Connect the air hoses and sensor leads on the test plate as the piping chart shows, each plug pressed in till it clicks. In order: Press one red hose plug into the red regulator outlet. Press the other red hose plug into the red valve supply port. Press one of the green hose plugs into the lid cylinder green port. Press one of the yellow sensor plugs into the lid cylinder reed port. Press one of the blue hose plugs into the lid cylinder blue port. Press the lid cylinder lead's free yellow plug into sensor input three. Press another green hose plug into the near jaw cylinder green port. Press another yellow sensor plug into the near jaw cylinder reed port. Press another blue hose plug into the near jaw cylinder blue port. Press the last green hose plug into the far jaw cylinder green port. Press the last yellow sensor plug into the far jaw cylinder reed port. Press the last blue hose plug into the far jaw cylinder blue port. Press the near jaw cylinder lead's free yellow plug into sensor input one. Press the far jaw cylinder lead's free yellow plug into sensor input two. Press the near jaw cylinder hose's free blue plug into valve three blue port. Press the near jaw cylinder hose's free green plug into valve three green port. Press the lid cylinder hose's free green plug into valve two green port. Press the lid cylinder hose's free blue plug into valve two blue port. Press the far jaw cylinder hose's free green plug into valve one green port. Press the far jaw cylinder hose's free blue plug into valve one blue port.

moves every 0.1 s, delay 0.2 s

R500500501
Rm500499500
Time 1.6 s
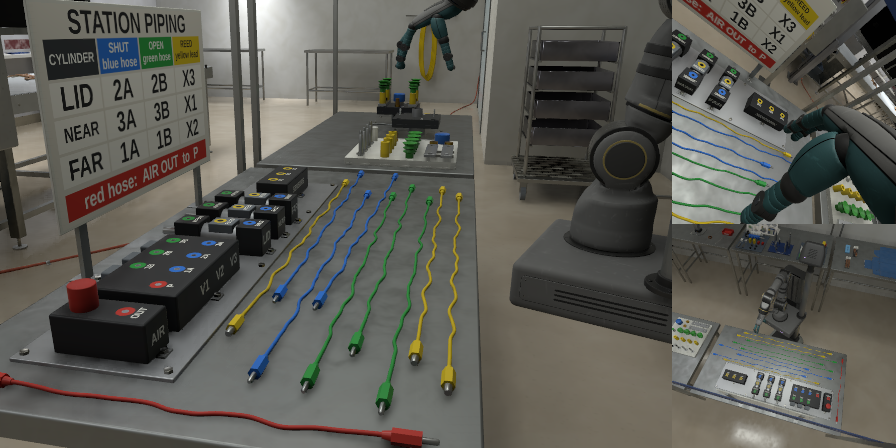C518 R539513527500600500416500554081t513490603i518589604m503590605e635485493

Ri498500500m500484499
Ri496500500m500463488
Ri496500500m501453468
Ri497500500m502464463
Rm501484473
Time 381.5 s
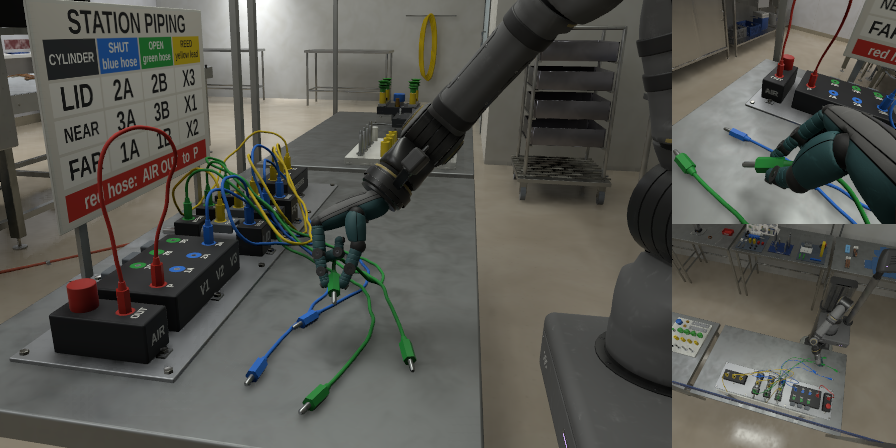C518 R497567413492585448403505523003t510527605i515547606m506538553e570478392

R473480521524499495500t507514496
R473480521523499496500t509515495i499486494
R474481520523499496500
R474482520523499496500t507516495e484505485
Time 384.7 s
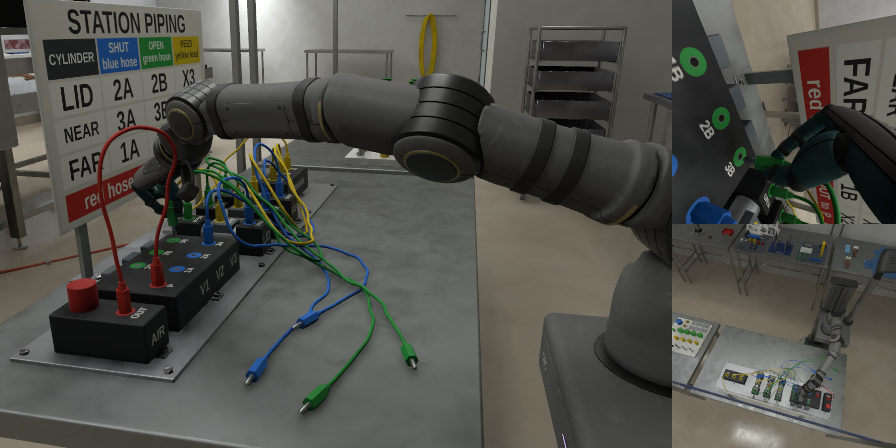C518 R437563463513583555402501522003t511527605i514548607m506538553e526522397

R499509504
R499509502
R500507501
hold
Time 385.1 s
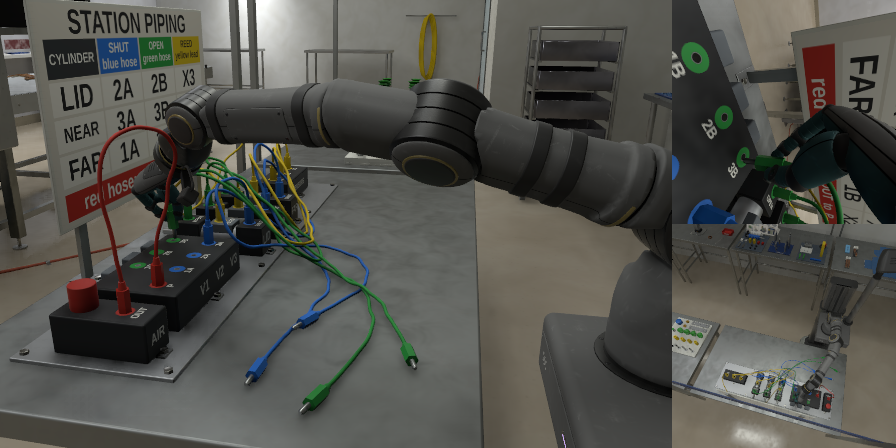C518 R436565464513583555402501522003t511528605i514548607m506538553e526523398

Rt504516495i502483494
Rt504519493i502480492
Rt504521493i503478491
Rt505523491i502476489
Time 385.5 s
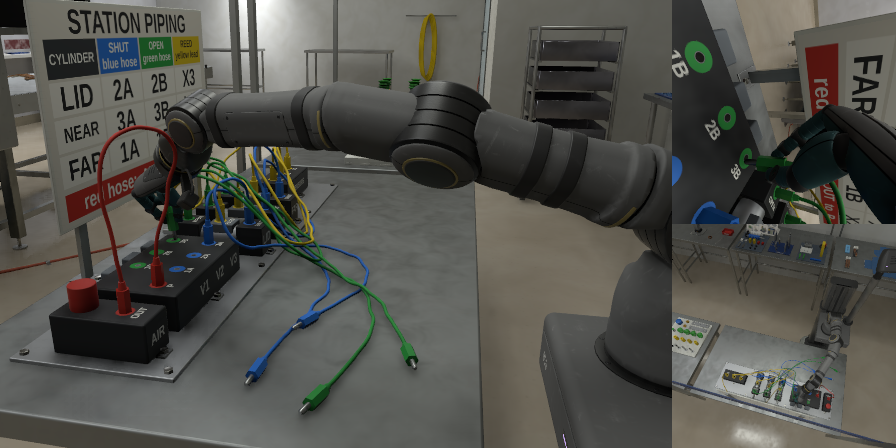C518 R436566464512582555402500522002t510528605i515548607m506538553e525524398

Rt507524490i502474487
Rt508525490i504473487
Ri504474487
R501498501
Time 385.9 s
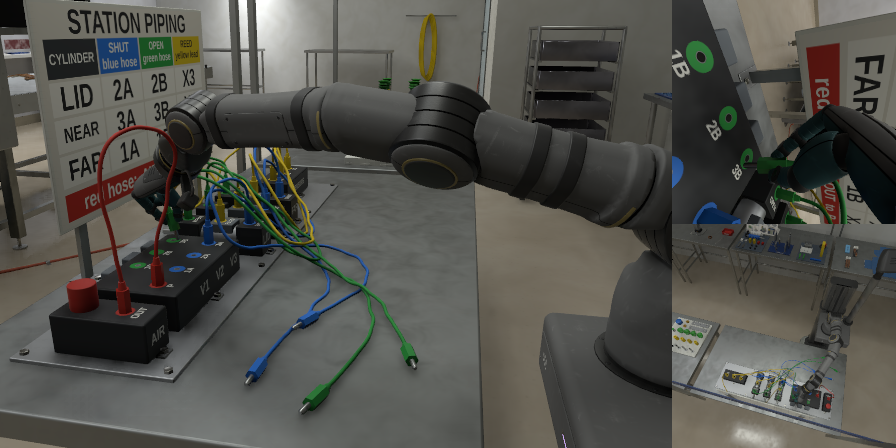C518 R436566464513582555402500522001t507529604i514547606m506538553e525524398

R501495501
R500492501t509524491i504477489
R500490500t508517494i502483493
Rt508514496i501487495
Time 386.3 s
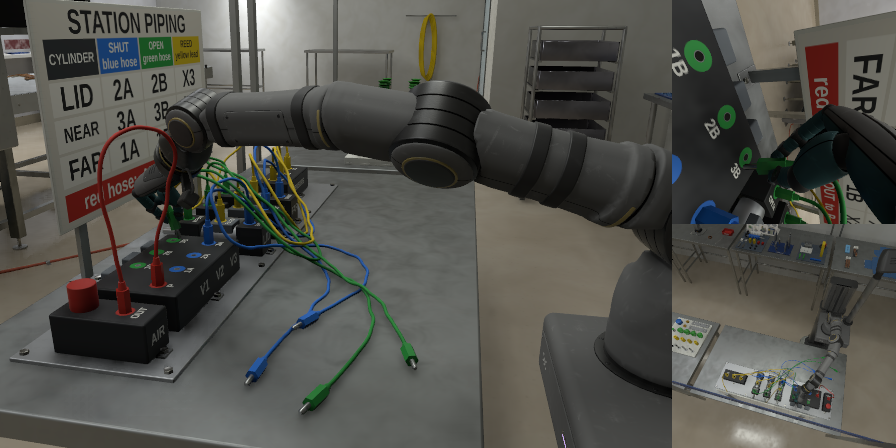C518 R436566464513583555402501522001t507529605i514547606m506538553e525523398

Ri500487495
Ri498486495
Ri502486495
hold
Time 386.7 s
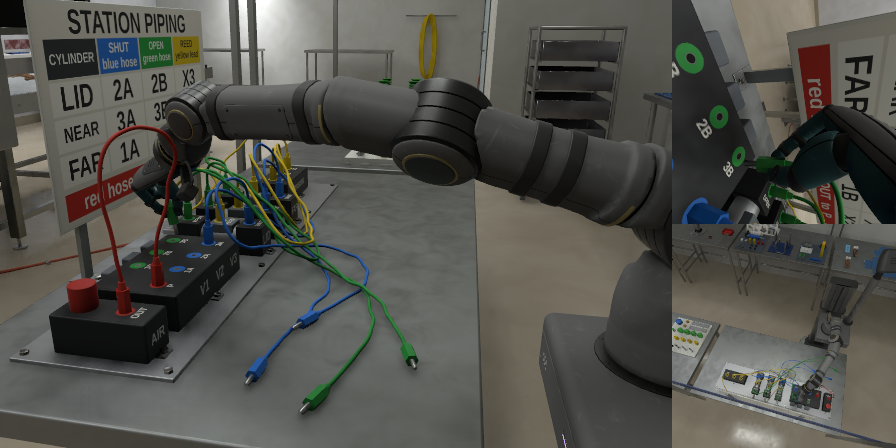C518 R436564464513583555402501522002t509528605i514548607m506538553e526523398

hold
R499503500
R498507500
R498510500t501515496i501485495
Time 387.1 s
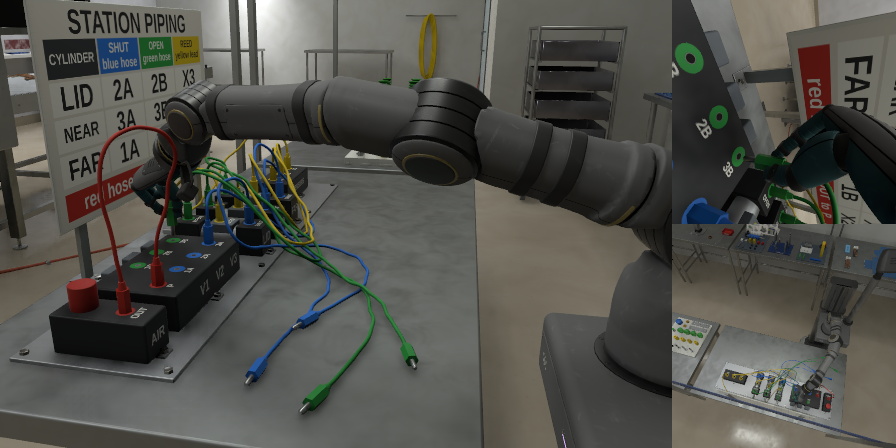C518 R436564464513583555402501522003t512528605i514548607m506538553e526523398

R499509501
R499505501
R500503500
hold
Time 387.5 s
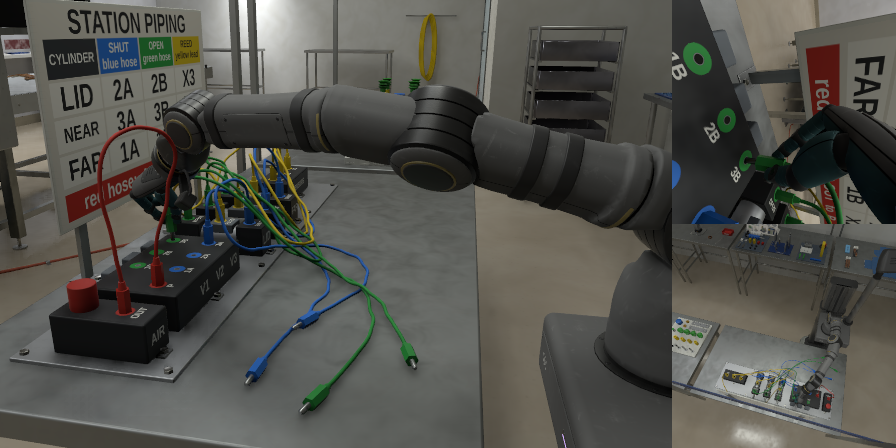C518 R436566464513583555402501522003t511527605i513548607m506538553e525524399

Rt504517494i503483494
R500501501t505519493i504481492
Rt505521492i504478491
Rt505523491i505476490
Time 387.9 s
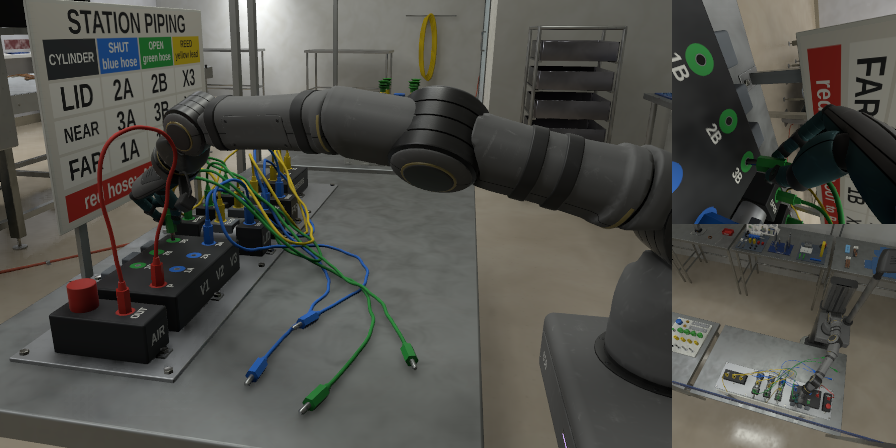C518 R435567463513582555402500522003t509528605i513548607m506538553e525525398

Rt505526489i505475488
Rt506530486i506470484
R501501500501500501500t507533483i507467481
Rt507534483i507467480
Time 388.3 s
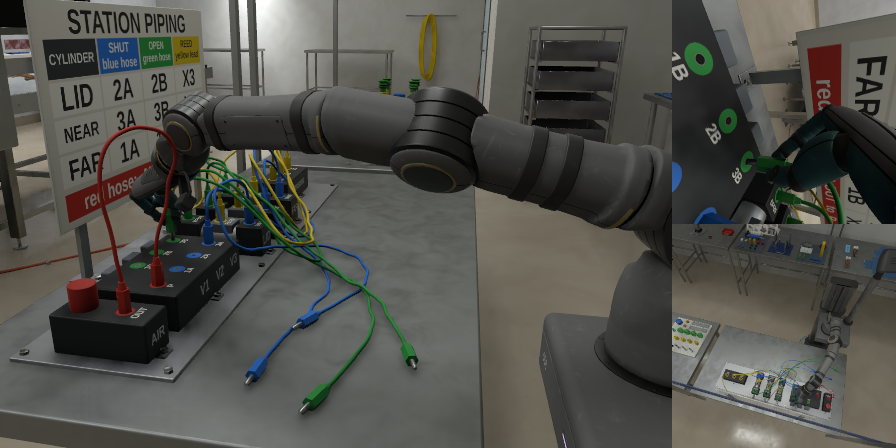C518 R435567464513582555402501522002t509528605i513548607m506538553e525525399

R502501499502500501500i507466480
R502501500502500501500
R502501500502500502500
R502501500502500502500
